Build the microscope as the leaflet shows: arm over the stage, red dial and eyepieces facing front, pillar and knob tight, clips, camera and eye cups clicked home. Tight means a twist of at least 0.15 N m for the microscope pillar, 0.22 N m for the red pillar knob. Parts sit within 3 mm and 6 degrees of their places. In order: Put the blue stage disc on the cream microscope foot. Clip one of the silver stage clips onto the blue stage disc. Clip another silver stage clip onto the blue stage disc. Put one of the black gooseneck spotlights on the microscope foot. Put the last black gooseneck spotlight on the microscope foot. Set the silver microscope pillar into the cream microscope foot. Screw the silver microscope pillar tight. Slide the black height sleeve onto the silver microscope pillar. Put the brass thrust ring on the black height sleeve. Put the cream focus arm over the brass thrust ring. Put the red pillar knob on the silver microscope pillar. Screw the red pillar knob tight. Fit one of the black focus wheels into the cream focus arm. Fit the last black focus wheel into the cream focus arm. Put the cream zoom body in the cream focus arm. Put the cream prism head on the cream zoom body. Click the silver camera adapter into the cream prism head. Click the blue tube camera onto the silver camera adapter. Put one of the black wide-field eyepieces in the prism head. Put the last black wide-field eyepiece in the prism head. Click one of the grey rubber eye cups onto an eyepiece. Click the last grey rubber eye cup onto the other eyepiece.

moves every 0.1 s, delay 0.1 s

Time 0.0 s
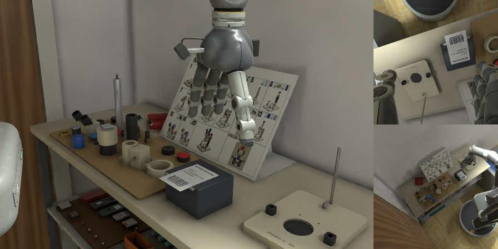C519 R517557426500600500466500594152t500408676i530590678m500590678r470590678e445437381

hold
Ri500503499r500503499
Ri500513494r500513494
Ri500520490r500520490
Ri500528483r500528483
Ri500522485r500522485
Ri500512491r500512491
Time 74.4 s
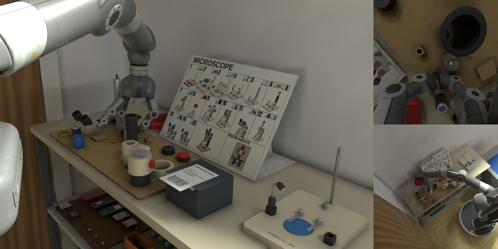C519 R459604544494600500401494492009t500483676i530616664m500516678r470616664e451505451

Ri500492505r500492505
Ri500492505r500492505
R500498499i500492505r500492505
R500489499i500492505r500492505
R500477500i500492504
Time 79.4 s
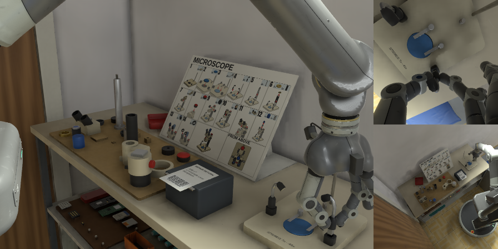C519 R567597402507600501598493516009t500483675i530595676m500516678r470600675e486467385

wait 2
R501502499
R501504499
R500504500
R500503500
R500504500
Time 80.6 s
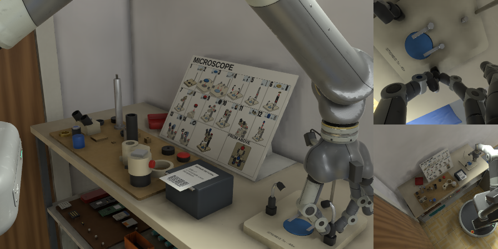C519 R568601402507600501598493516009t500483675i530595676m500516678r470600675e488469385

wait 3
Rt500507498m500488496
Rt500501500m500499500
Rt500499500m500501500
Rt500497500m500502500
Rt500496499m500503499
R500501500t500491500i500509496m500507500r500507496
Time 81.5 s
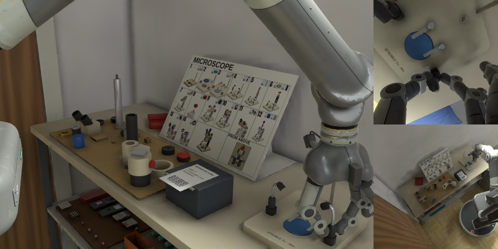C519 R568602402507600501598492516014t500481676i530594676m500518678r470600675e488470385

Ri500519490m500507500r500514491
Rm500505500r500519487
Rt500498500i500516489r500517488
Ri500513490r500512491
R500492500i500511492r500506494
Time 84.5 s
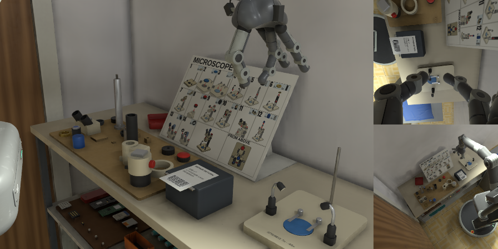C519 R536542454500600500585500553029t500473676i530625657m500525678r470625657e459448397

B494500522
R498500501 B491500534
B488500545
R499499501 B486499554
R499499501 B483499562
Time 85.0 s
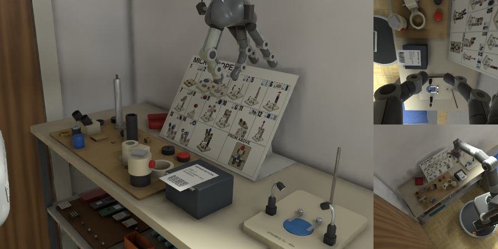C519 R519542468500600500578500563029t500473676i530625657m500525678r470625657e452448401

B481499567
B480499572
B480499576
B480498577
R500500500 B480498576
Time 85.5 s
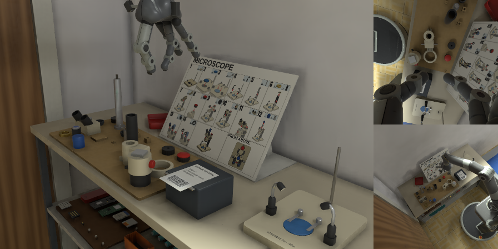C519 R476542492500600500558500581029t500473676i530625657m500525678r470625657e430448409

B480498572
B481499567
B483499561
B485499554
B488499545
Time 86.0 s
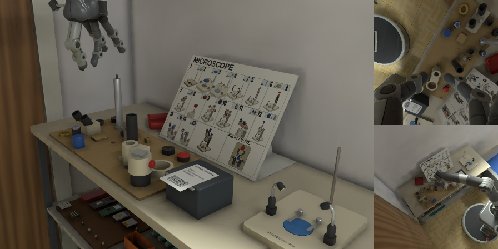C519 R430542503500600500535500594029t500473676i530625657m500525678r470625657e406448411

R501500499 B491499534
R502500500 B494499523
R502500500 B497500511
R503500500 B503500501
B514499491
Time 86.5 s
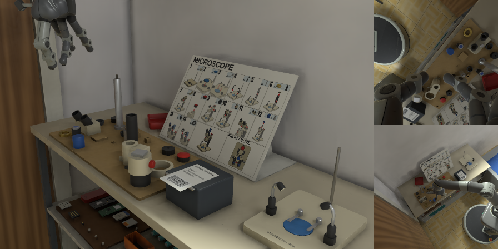C519 R413542504500600500526500597029t500473676i530625657m500525678r470625657e396448410

B527499481
B540499475
B550498469
B556498462
R502501500 B560498460
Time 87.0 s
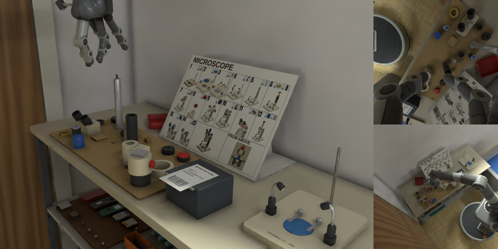C519 R439542517500600500535499594029t500473676i530625657m500525678r470625657e410448423

R501500499 B561498459
B557498461
B550498465
B542499471
B531499480
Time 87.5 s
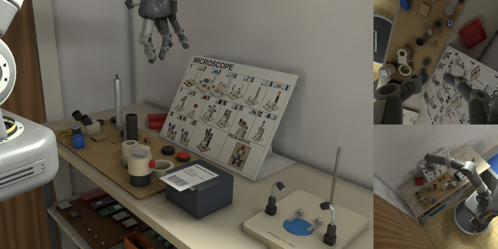C519 R481542532500600500549500587029t500473676i530625657m500525678r470625657e439448444

R498499500 B517499488
R497499499
R496498499
R499499500
hold
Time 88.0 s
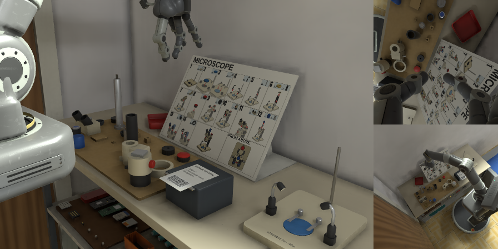C519 R488542535500600500551500586029t500473676i530625657m500525678r470625657e446448449

hold
hold
hold
hold
R493493504500495500500t500493500m500506500 B500500500
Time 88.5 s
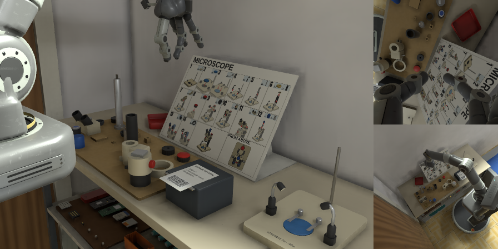C519 R489542535500600500551500586029t500473676i530625657m500525678r470625657e447448449

R485488510500489500500
R474497517501481500500
R464511523501474501500
R459516527501471501500
R459516528502470500500
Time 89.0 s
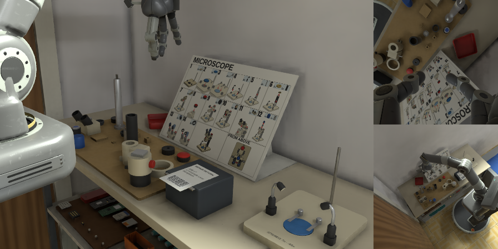C519 R476542543499600501520499598041t500467676i530625657m500531678r470625657e445449451

R459517526502470500500
R459517526502470500500
R459516527502470500500
R459516526502471500500
R464517524502474500500
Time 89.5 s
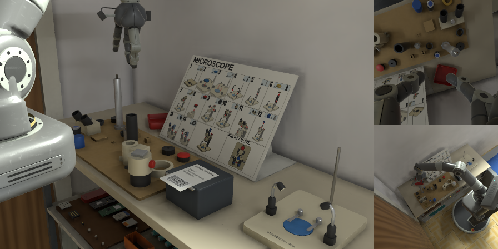C519 R453552559497600503462496592042t500466676i530625657m500531678r470625657e443456461

R470518520502478500500
R480518513502485500500
R489517507502492500500
R495511502
hold
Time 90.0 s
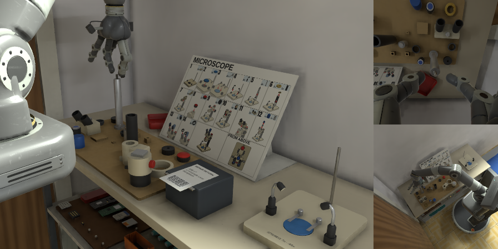C519 R440561566497600504436495576042t500466676i530625657m500531678r470625657e441463469

hold
R501499500
R501502500
R501513499
R502525499
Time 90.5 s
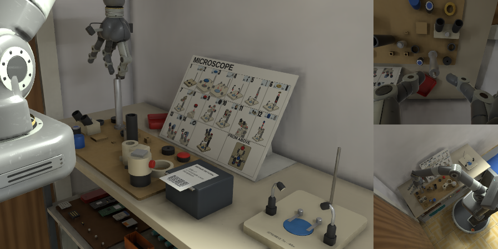C519 R440562567497600505436494577042t500466676i530625657m500531678r470625657e441463469

R502526499
R501520500
R500510500
hold
hold
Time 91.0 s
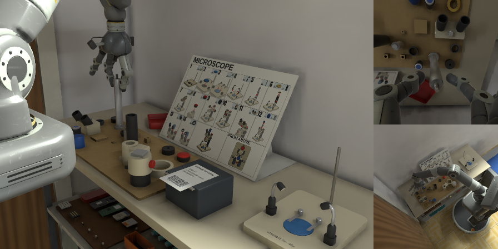C519 R441573566497600504436494577042t500466676i530625657m500531678r470625657e442467472

hold
Rt500505500m500495500
hold
Rt500505500m500495500
Rt500505500m500495500
Rt500505500m500495500
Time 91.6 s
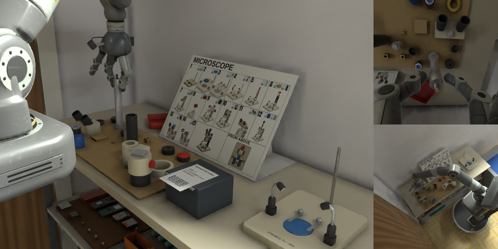C519 R441573566497600505436494577032t500471676i530625657m500526678r470625657e442467472

Rt500505500m500495500
Rt500505500m500495500
Rt500505500m500495500
Rt500501500m500499500
Rt500511496i500496503m500483493r500497503
Rt500522490i500493506m500466483r500493506
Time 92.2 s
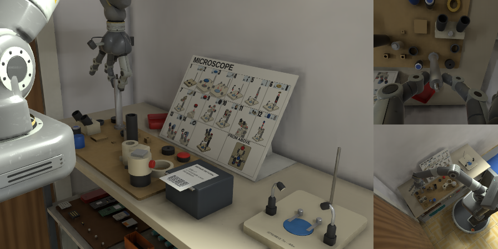C519 R441573566497600505436494577022t500476676i530625657m500521679r470625657e442467472

Rt500530485i500493506m500456474r500493506
Ri500492506m500457475r500492506
Rt500529486i500492506m500457475r500492506
Ri500492506r500492506
Ri500492505r500492505
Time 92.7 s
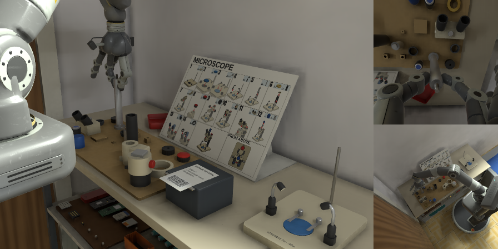C519 R441573566497600505436494577017t500479675i530614665m500519677r470615665e442467472

Ri500492505r500492505
Ri500492505r500492505
Ri500492505r500492505
R500498499
hold
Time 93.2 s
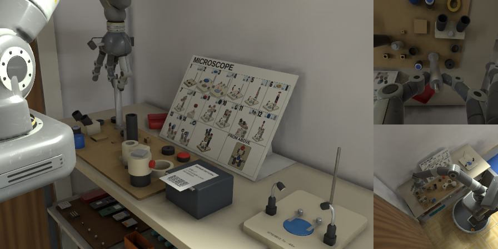C519 R441573566497600505436494577017t500479675i530603673m500519677r470603673e442467472

hold
hold
R500488500
R500475500
R500460499
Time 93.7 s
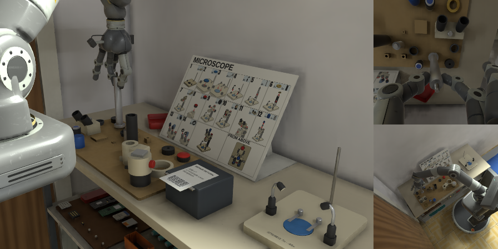C519 R441569566496600505436494577017t500479675i530599675m500519677r470600675e442466471

R502450497
R511449489
R521456479499499500500
R533474468499498500500
R539492461
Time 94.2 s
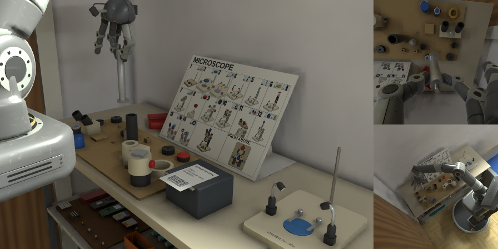C519 R447546560497600505435494576017t500479675i530599675m500519677r470600675e441456462

R542501458499498501500
R541503458
R541504458500498500500
R541503458
R541503457499498500500
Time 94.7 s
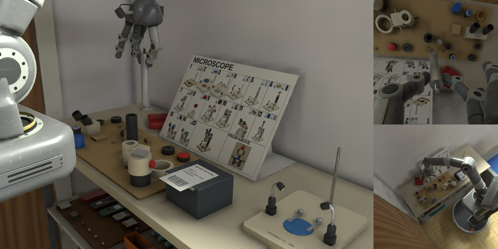C519 R470547537496600505432493573017t500479675i530599675m500519677r470600675e448446445

R541504458
R541504458499498500500
R541503458
R541503458499499499500
R541503459500498499500
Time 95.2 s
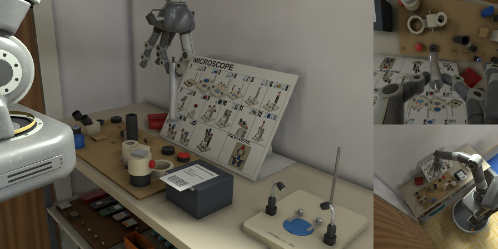C519 R493549513496600504430494571017t500479675i530599675m500519677r470600675e451441432

R540504458500498500500
R541504458499498500500
R542503459
R541504458499499500500
R540504458500498500500
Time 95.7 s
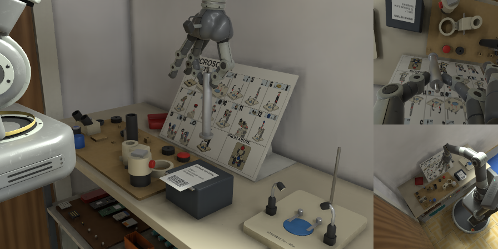C519 R516552490496600504428494569017t500479675i530599675m500519677r470600675e456440423

R541503458
R541503459499499499500
R541504459499498499500
R541504458500498500500
R541504457500498500500
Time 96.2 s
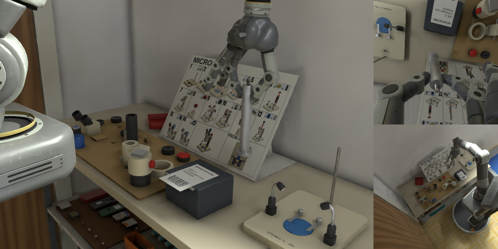C519 R538554467496600504425494566017t500479675i530599675m500519677r470600675e465443417

R541504458
R541504459500499499500
R541504459500498499500
R540504459
R535505463499499500500
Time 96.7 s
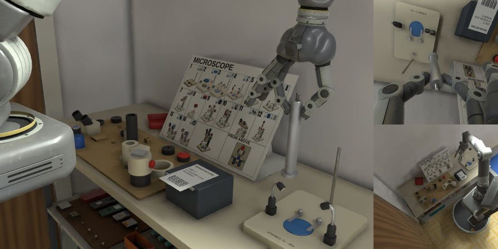C519 R561557443495600504423494563017t500479675i530599675m500519677r470600675e477450410

R530508469499498500500
R521512479500499499500
R512514488
R504508495
hold
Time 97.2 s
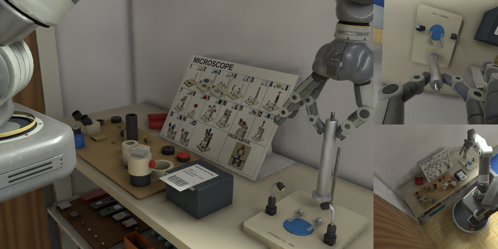C519 R573563431495600503422494562017t500479675i530599675m500519677r470600675e487458406

hold
hold
hold
R500500501
R500500501
hold
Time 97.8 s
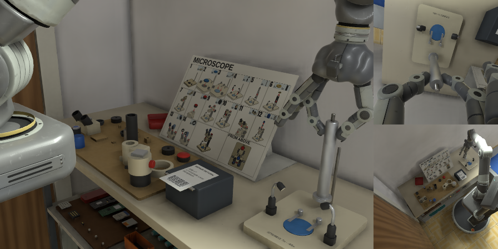C519 R573563431496600503422495562017t500479675i530599675m500519677r470600675e487458406

hold
hold
R502500501
R505501502
R507502503500500501500
R506503502
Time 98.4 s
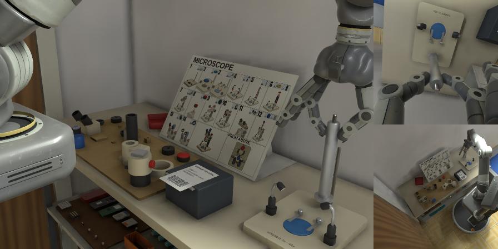C519 R575564431496600503422494562017t500479675i530599675m500519677r470600675e488459406

R504504501
R502504501
R500502500
hold
hold
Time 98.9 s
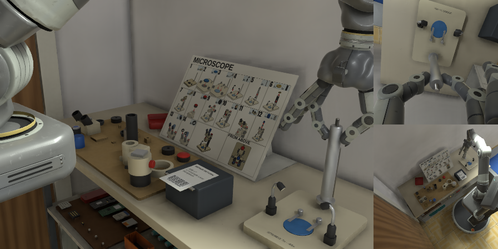C519 R576566432495600503422494562017t500479675i530599675m500519677r470600675e491462407

R500499500
hold
R500501501
R500502501
R500502501
R500502500
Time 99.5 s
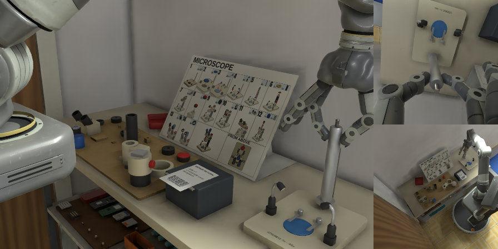C519 R576567432495600503422494562017t500479675i530599675m500519677r470600675e491462407

R499502500
R499503500
R500502500
R500502500
hold
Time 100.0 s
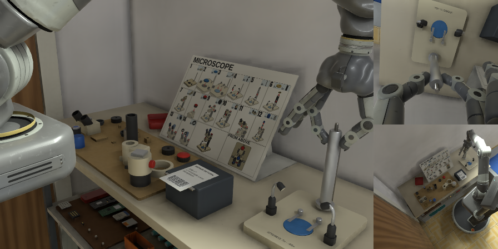C519 R576569432495600503422494562017t500479675i530599675m500519677r470600675e491463407

hold
R500501501500516500500
R500501501500534500500
R500501501500544500500
R500501501500550500500
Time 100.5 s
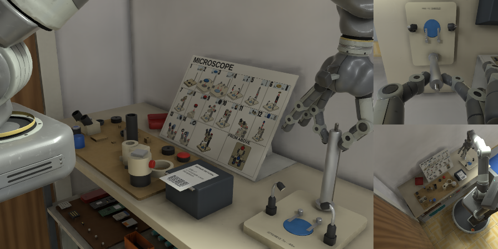C519 R576569432496600505447494585017t500479675i530599675m500519677r470600675e491462408

R500501501500552500500
R501501501500552500500
R501501501500552500500
R501501501500552499500
R501501501500551499500
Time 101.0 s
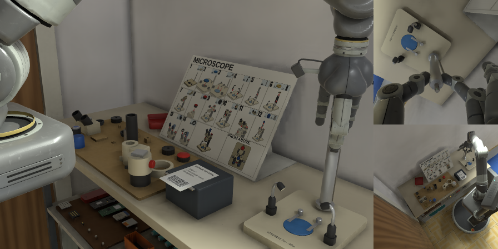C519 R576569432502600506542494591017t500479675i530599675m500519677r470600675e487459414

R501501501500550500500
R501501501500551500500
R501501501500552500500
R501501501500551500500
R501501501500552500500
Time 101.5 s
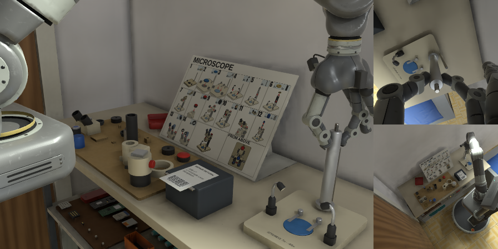C519 R576569432506600501599494515017t500479675i530599675m500519677r470600675e483458424

R501501500500553500500
R501501500500553500500
R501501500499554500500e499513527
R501501500499555500500
R501501500500555500500
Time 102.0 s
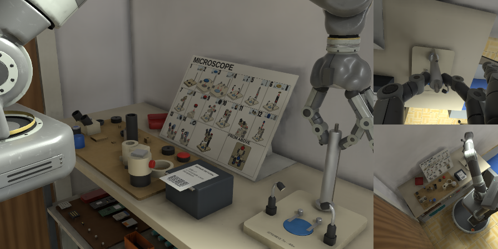C519 R576569432504600496564494424017t500479675i530599675m500519677r470600675e482463437

R500501500500554500500
R500501500500554500500
R500501500500554500500
R500501500500554500500
R500501500500554500500
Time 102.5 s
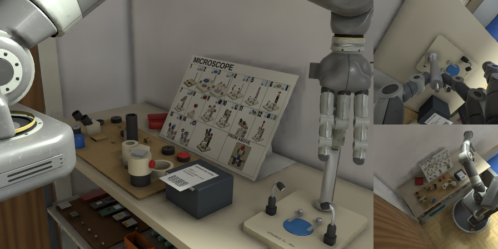C519 R576569432498600495465494406017t500479675i530599675m500519677r470600675e483471447

R500501501500552500500
R500501500500547501500
R500501501500536501500
R500501501500518500500
hold
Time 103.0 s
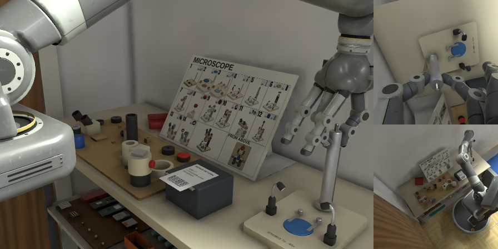C519 R576569432494600497407494463017t500479675i530599675m500519677r470600675e485480453

hold
R500499500500500500500
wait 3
Rt500527487m500458477
R500501501500499500500t500514495m500478491
R500502501500498500500t500499500m500499500
R500502501500497500500t500498500m500501500
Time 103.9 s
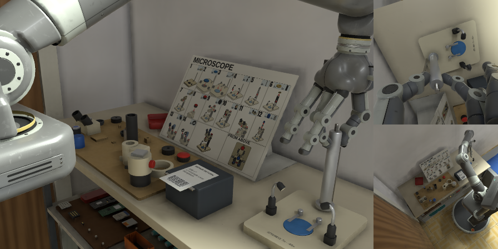C519 R576569432494600497407494464018t500478675i530599675m500520677r470600675e485481453

R499502501500497500500t500497500m500502500
R499502501500496500500t500497500m500503500
R500500500500491500500t500494500i500508495m500506500r500508495
R500499499501479499500t500494500i500515491m500506500r500514491
R500499499501467498500i500516490r500515490
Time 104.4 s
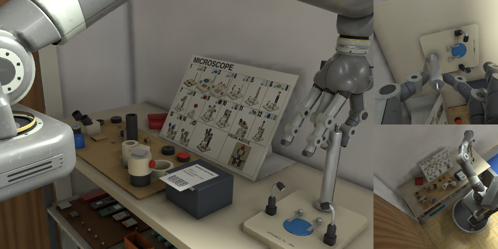C519 R576570432495600497413494452029t500473675i530603673m500525678r470603673e485480453

R499499499502457498500i500514490r500515489
R499500499502450499500i500511491r500512491
R501499498503447499500i500508493r500509493
R501499499503447499500i500505496
R500499500502447499500i500505496r500502498
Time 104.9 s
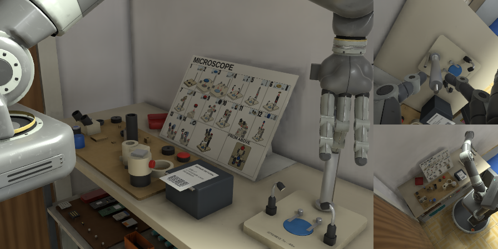C519 R576570432500600499484499401036t500470675i530620661m500529678r470624658e483470445

R500499500500447500500i500504496
R500499500500447500500
R501500500500447500500i500503497r500502498
R500500500500448500500i500503497r500503497
R500500501500447500500
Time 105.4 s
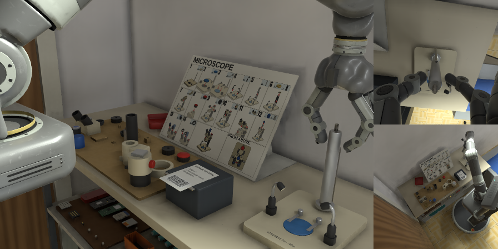C519 R577570432500600500577500436036t500469675i530621660m500529678r470622659e484464434

R500499500500447500500
R500499500500448500500
R500500500500447500500i500503497
R500500500500447500500
R500500500500447500500
